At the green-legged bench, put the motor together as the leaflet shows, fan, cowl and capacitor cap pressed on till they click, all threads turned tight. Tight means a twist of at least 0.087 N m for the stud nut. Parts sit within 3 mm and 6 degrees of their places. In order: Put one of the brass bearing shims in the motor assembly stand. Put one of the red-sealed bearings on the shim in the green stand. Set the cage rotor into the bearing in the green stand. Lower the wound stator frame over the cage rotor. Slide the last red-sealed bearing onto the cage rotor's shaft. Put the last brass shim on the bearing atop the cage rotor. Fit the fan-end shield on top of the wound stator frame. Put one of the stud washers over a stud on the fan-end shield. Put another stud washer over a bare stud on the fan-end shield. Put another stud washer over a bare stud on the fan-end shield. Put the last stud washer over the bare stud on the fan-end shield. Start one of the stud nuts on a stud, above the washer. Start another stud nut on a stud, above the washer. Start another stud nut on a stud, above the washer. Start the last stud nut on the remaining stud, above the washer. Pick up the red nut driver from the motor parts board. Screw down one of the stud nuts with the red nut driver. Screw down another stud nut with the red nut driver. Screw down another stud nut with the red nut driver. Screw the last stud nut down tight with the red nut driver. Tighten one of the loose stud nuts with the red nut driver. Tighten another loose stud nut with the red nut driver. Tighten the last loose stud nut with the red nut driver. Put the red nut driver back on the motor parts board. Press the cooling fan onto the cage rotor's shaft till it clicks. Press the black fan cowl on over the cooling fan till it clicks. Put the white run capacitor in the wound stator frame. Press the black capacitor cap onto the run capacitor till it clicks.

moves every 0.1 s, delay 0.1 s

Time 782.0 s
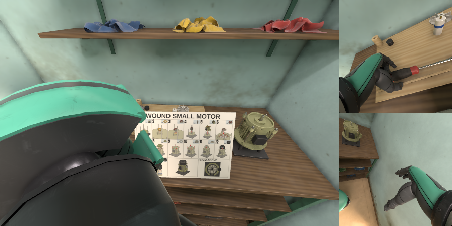C539 R609523184500600500576500565096t515488623i521606624m504606625r487607622l472604602e565535116 L456632388521598501505500400032t515486624i515421625m507457574r490459566l478461558e408546299 E557539

L511477513500503501500
L521481524500505502500
L530488534500506503500
L537494541500508503500
L540496542500509503500e530499548
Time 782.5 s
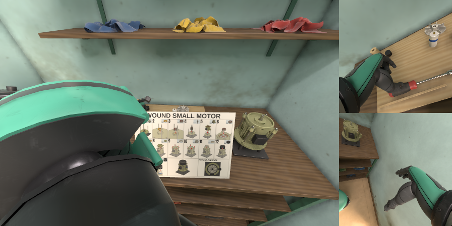C539 R609523184500600500576500565096t515488623i521606624m504606625r487607622l472604602e565535116 L466623400518598499498500400032t515486624i515421625m507457574r490459566l479461559e411542309 E557539

L541497540501509504500
L542496538501509504500
L544496536501510504500
L546496534501510504500
L548496531502510504500
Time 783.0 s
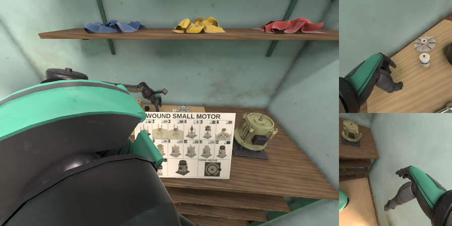C539 R609523184500600500576500565096t515488623i521606624m504606625r487607622l472604602e565535116 L488622419512599497481499402032t515486624i515421625m507457574r490459566l479461559e429540332 E557539

L549497529502511504500
L549498525502512504500
L549500520502511504500e550505518
L545505514502510503500e546508513
L540511509502509503500e542513509
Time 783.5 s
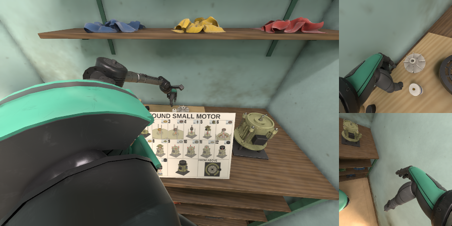C539 R609523184500600500576500565096t515488623i521606624m504606625r487607622l472604602e565535115 L512621432505600498462500407032t515486624i515421625m507457574r490459566l479461559e455537346 E557539

L533511507502508503500e536512504
L526513503501506502500e530512502
L519510501501505501500
L514508500502504501500
L509505500
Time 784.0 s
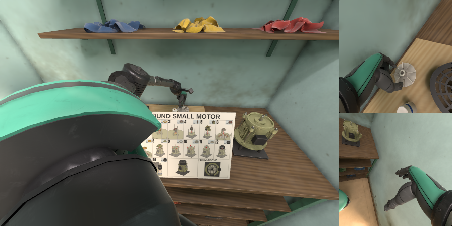C539 R609523184500600500576500565096t515488623i521606624m504606625r487607622l472604602e565535116 L527626434501600499451499413032t515486624i515421625m507457574r490459566l479461559e473543349 E557539

L506503501501501501500
hold
L501501500
hold
hold
L499507501500499499500t500497500i500503500
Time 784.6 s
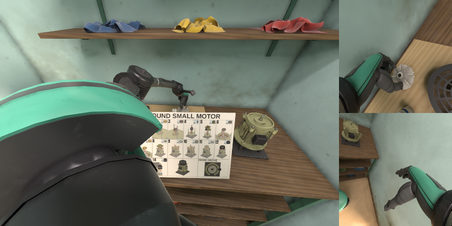C539 R609523184500600500576500565096t515488623i521606624m504606625r487607622l472604602e565535116 L529628434499600500450500414032t515486624i515421625m507457574r490459566l479461559e476545348 E557539

L498514502
L499517502500499499500t501492499i501508499m500500497r500500498l500500499
L499514502t500499500i500501500m499500500r500501500l500500501
L500510500500499500500t500496500i500505500m500500499r500500499l501500500
L500506500t500502501i500498501m500500502r500500501l500500501
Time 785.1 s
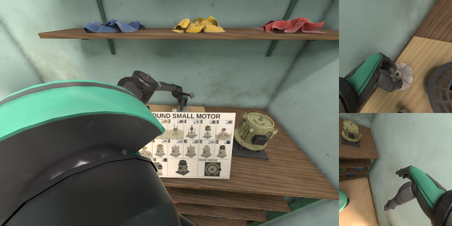C539 R609523184500600500576500565096t515488623i521606624m504606625r487607622l472604602e565535116 L528634435501600500451500413024t515481624i515427625m506456573r490460565l479461559e479549347 E557539

Li500499500m500500501
hold
Li500497500
Li500497500
Lt500497500i500501500
Lt500494500i500504500
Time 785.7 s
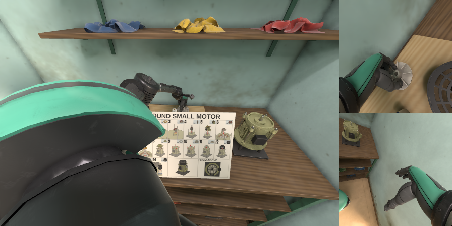C539 R609523184500600500576500565096t515488623i521606624m504606625r487607622l472604602e565535116 L529635435500600500451500413026t515482625i515426625m506457574r490460566l478461560e480551347 E557539

hold
Lt500495500i500504500
Lt500495500i500505500
hold
Lt500495500i500505500
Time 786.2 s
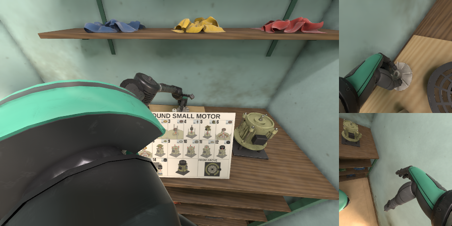C539 R609523184500600500576500565096t515488623i521606624m504606625r487607622l472604602e565535116 L529635435501600500452501413018t515476625i515428626m506457574r490460566l478461560e480551347 E557539

Lt500494500i500506500
Lt500494500i500506500
Lt499493499i500507499
Lt499491499i500508499
hold
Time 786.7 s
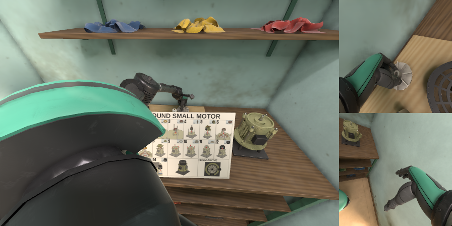C539 R609523184500600500576500565096t515488623i521606624m504606625r487607622l472604602e565535116 L529635435501600500451501413014t515473625i515433626m506457574r490460566l478461560e480551347 E557539

Lt500492499i500501500
Lt500492499
Lt500492498i501506499
Lt501484495i502515496m500500497r500500497l501500498
Lt502477492i504522492
Lt502476491i504523491m500500497r500500497l501499497
Lm500500497r500500497l501500497
Lm500500497r500500497
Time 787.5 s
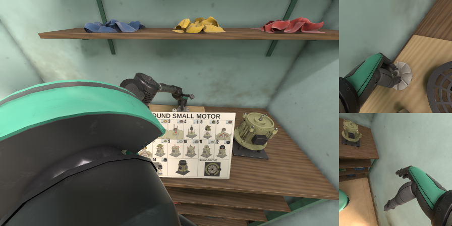C539 R609523184500600500576500565096t515488623i521606624m504606625r487607622l472604602e565535116 L528635435500600500452500413007t516469625i516437626m506457572r490460564l479461558e480551347 E557539

Lt502476491i503522492m500500497r500500497l500500498
Lm500500497r500500497l500500498
hold
L500500500m500500497r500499497l500499498
L500495500
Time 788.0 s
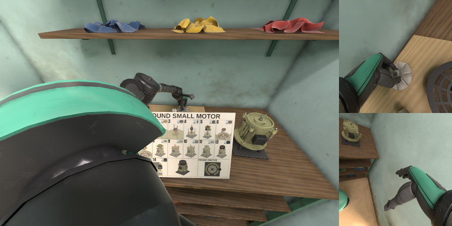C539 R609523184500600500576500565096t515488623i521606624m504606625r487607622l472604602e565535116 L529635435500600500451500413007t515469625i515437625m506456567r490460559l479460554e480551347 E557539

L501488499m500500497l500499498
L504477496
L509470491t502477492m500499498r500499499l500499499
L518467482
L526468474
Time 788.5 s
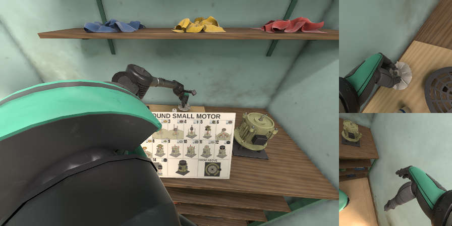C539 R609523184500600500576500565096t515488623i521606624m504606625r487607622l472604602e565535115 L530627433500600500452501413007t515468625i515437626m506456564r490459557l478459552e475544348 E557539

L533469468r500499499
L536470466
L537472465
L538473464500501500500
L538474464
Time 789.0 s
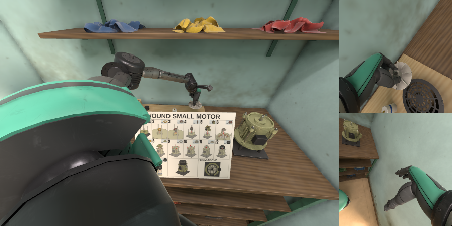C539 R609523184500600500576500565096t515488623i521606624m504606625r487607622l472604602e565535116 L548611416501600500452501412007t515468625i515437626m506455563r490458556l478458551e470534349 E557539

L538473464
L538474464e516488500
L538474464e521486500
L538474464
L537475463
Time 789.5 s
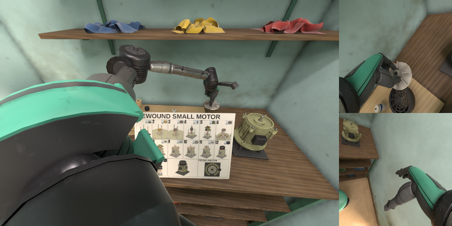C539 R609523184500600500576500565096t515488623i521606624m504606625r487607622l472604602e565535115 L566599400501600501451501413007t515468625i515437626m506455563r490458556l478458551e476529349 E557539

L537474464500501501500
L537474464
L538475464e531485493
L538476464
L538477465
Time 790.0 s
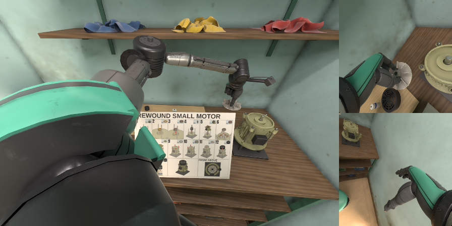C539 R609523184500600500576500565096t515488623i521606624m504606625r487607622l472604602e565534116 L587584379500600500450500413007t515468625i515437626m506455563r490458556l478458551e489523347 E557539

L537479465
L534486467
L530492471
L525498476500501500500e526496488
L521503480
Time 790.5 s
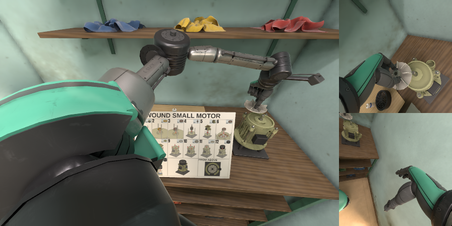C539 R609522184500600500576500565096t515488623i521606624m504606625r487607622l472604602e565534116 L604577363500600500450500413007t515468625i515437626m506455563r490458556l478458551e505519342 E557539

L516504485
L512504489
L508503493
L505502495
hold
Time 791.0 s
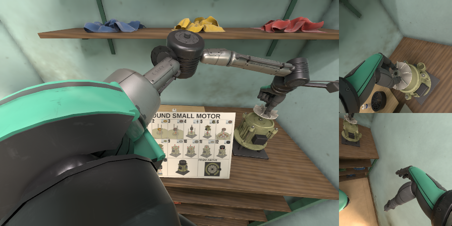C539 R609523184500600500576500565096t515488623i521606624m504606625r487607622l472604602e565535116 L611579357500600500450500414007t515468625i515437626m506455563r490458556l478458551e513519337 E557539

hold
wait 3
L500500501
hold
hold
hold
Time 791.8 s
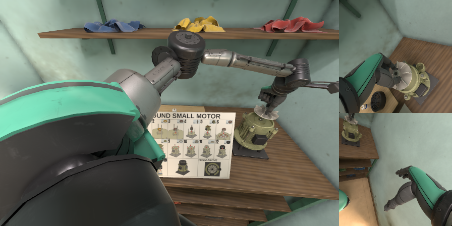C539 R609523184500600500576500565096t515488623i521606624m504606625r487607622l472604602e565535116 L612579356500600500449500414007t515468625i515437626m506455563r490458556l478458551e514519337 E557539

L499500500
L498502501499499499500
L498504502499499498500
L498505502499499498500
L498505501
L499505501500500499500
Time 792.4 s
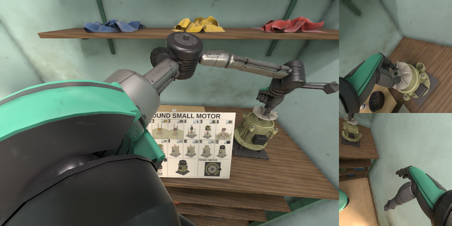C539 R609523184500600500576500565096t515488623i521606624m504606625r487607622l472604602e565535116 L611581357502600499450500413007t515468625i515437626m506455563r490458556l478458551e513520338 E557539

L500506500
L500506500
L500505500
L500505500
L499505500
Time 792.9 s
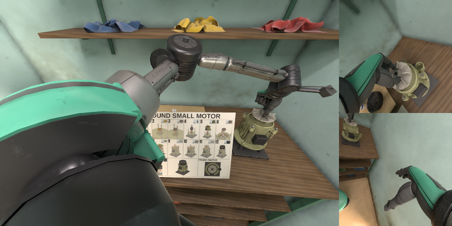C539 R609523184500600500576500565096t515488623i521606624m504606625r487607622l472604602e565535116 L611584357503600499450500413007t515468625i515437626m506455563r490458556l478458551e512522338 E557539

L499505500
L500505501
L500506501
L500506500
L500505500
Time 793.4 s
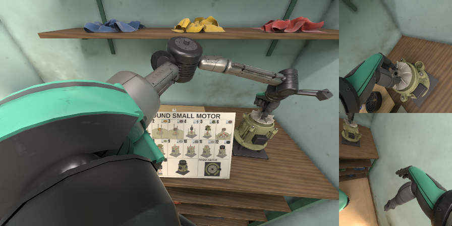C539 R609523184500600500576500565096t515488623i521606624m504606625r487607622l472604602e565535116 L611587357503600499450500413007t515468625i515437626m506455563r490458556l478458551e513523339 E557539

L500505500
L500505500
L499506500
L499508500
L499510501
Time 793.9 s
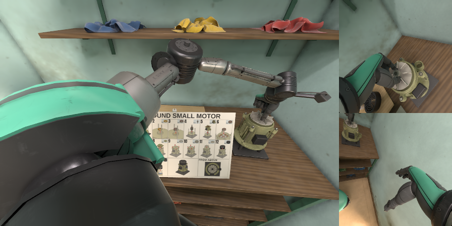C539 R609523184500600500576500565096t515488623i521606624m504606625r487607622l472604602e565535116 L611588357503600499450501413007t515468625i515437626m506455563r490458556l478458551e513524339 E557539

L500512501
L499514501e502501499
L499515501
hold
hold
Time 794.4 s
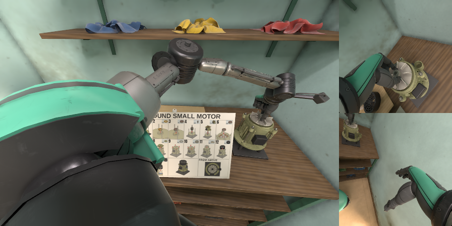C539 R609523184500600500576500565096t515488623i521606624m504606625r487607622l472604602e565535116 L612589358504600499450501413007t515468625i515437626m506455563r490458556l478458551e514524339 E557539

L499513501
L499511501
L500508501
L500506501
L499503501
L499501501
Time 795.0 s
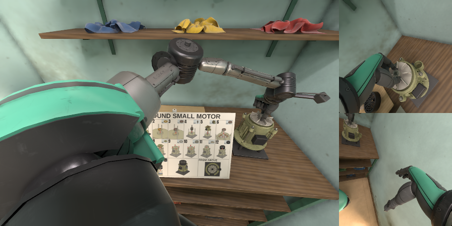C539 R609523184500600500576500565096t515488623i521606624m504606625r487607622l472604602e565535116 L612589357503600499450501413007t515468625i515437626m506455563r490458556l478458551e513524339 E557539

L499499501
L500498501
hold
L500498500
hold
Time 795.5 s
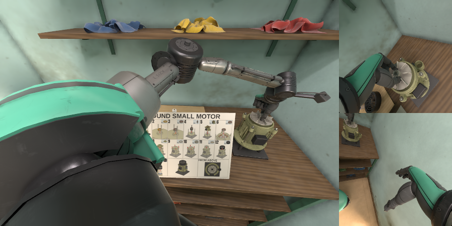C539 R609523184500600500576500565096t515488623i521606624m504606625r487607622l472604602e565535116 L611589357503600499450500413007t515468625i515437626m506455563r490458556l478458551e513523338 E557539

Lt502481494i503518494
Lt500493498i501507498
Lt500501500i500499500
Lt500501500
Lt500501500i500498500
Lt500502500i500498500
Lt500505500i500495500m500500501r500500501l500500501
Lt500512499i500488499m500500502r500500503
Lt500513499i500487499m500501507r500501503l501502505
Lt500512499i500494500m500502508r500502507l500501504
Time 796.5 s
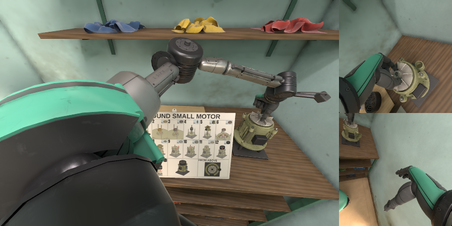C539 R609523184500600500576500565096t515488623i521606624m504606625r487607622l472604602e565535115 L611588357503600499450501413016t515474625i515431626m506455564r490458557l478458552e513523338 E557539

L499500499t500505499i500500501m500501507
Lt500498500i500503500m500500505r500500504l501502503
Li500502500r500500502l501501503
Lr500500502l501501503
Lt500498500
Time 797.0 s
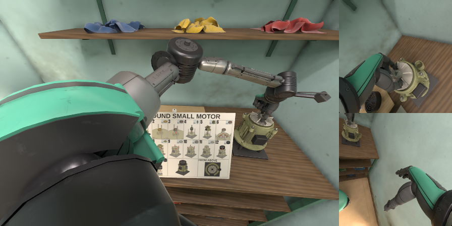C539 R609523184500600500576500565096t515488623i521606624m504606625r487607622l472604602e565535116 L611588357503600499450501413026t515482624i515426625m506457574r490459564l479461558e513523338 E557539

Ll500500501
L500499500
L500495500
L500490500
L500487500
L500488500
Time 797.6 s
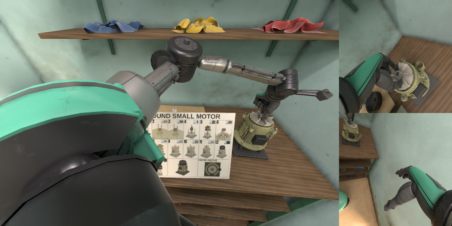C539 R609523184500600500576500565096t515488623i521606624m504606625r487607622l472604602e565535116 L611586357503600499450501413025t515481624i515426625m506457574r490460566l479461559e513523338 E557539

L500493500
hold
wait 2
Lt499505501i500493500m500499504r500500501
Lt499522501i501474497m499492519r499500512l500500502
Lt499540494i503458490m497460539r497481539l499495527
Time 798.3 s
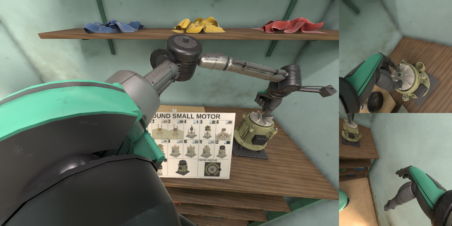C539 R609523184500600500576500565096t515488623i521606624m504606625r487607622l472604602e565535116 L611583357503600499450500413026t515481624i515425626m506457575r490460566l479461559e512522338 E557539

Lt499546485i505455483m495427533r495440547l495464545
Lt500536482i505471486m495429517r496418529l492423529
Li503483489m502453498r500431505l493422502
Lt501507493m503477493r502461489
L499499500t501502497m503489495r502484492
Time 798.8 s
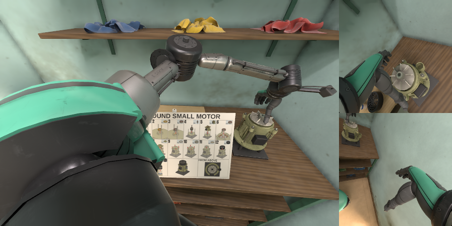C539 R609523184500600500576500565096t515488623i521606624m504606625r487607622l472604602e565535116 L611583357503600499450500413096t514534609i521374609m501381613r486385613l472395600e512522338 E557539

L499499501t501498502i500502502m501498501r500500501l500498499
L495502505t500496504i500505505m500503504r500504504
L491505511t500496504m500504504
L485509519t500495504i500506504m500504503r500502502
L480512524500501500500i500502501m500501500r500501501e483502509
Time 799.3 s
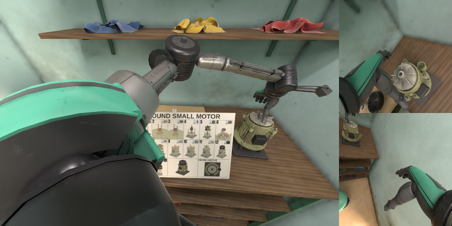C539 R609523184500600500576500565096t515488623i521606624m504606625r487607622l472604602e565535116 L609584359503600499450501413096t515533610i521374611m504375613r487376610l471381590e511522340 E557539

L473516530t500501500i500502502m500502501
L469518534500501500500t500499500i500500501
L465519536500501500500t500494503i500505503m500503502
L463521535500502501500t500498501i500502501m500499500
L461522532t500495503i500504502m500501500e469508509
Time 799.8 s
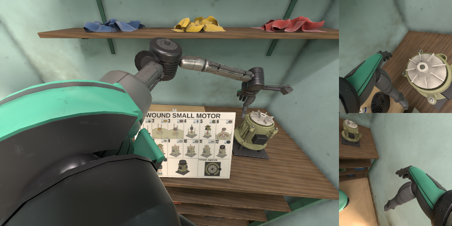C539 R609522184500600500576500565096t515488623i521606624m504606625r487607622l472604602e565534116 L598590373503600499449501414096t515531612i521377613m504377614r488377611l471381590e498525345 E557539

L461522531t500503498i501498499m500499500e468507507
L459522528500501500500t500502499e469507506
L457524526500502500500
L456525522500502500500
L455525519500501501500
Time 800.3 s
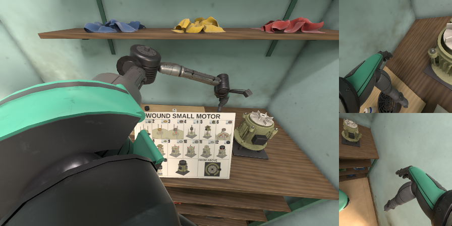C539 R609523184500600500576500565096t515488623i521606624m504606625r487607622l472604602e565535116 L575604390502600500447500416096t515529613i521378614m504377615r488377611l471381590e482530349 E557539

L455524516500501501500
L457523512
L461521508500501500500
L465519504500501500500
L470515502500501500500
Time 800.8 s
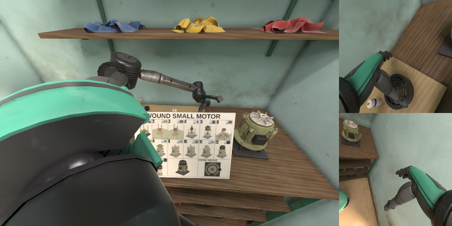C539 R609523184500600500576500565096t515488623i521606624m504606625r487607622l472604602e565535116 L555615397501600500445500416096t515529613i521378614m504377615r488377611l471381590e466534348 E557539

L475513500500501500500
L482510500500501501500
L487508500
L491505500
L493503500500500500500
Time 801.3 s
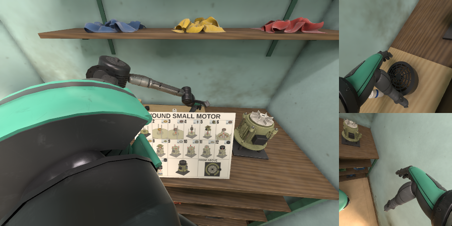C539 R609523184500600500576500565096t515488623i521606624m504606625r487607622l472604602e565535116 L541622398500600500443500418096t515529613i521378614m504377615r488377611l471381590e458536347 E557539

hold
hold
hold
L500500500
L500501500
L501505500
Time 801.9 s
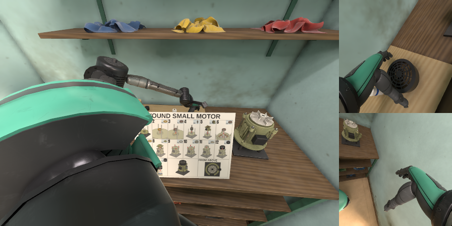C539 R609523184500600500576500565096t515488623i521606624m504606625r487607622l472604602e565535116 L540623398500600500443500418096t515529613i521378614m504377615r488377611l471381590e456536346 E557539

L501511500
L501515500
L501516500
L501513500
L500510500
